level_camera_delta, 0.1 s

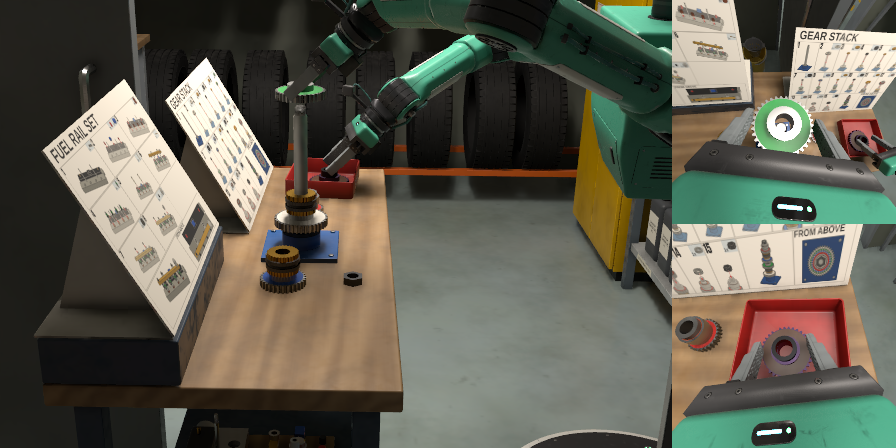R -8 605 1923, -71 70 -7, -10 0 100, 64. L -60 349 1565, -68 71 19, 27 0 96, 88. Camera 1540, 0 36 93, 100 -1 0

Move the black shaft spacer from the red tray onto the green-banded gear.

R501502500500500500500 L501505500500500500490
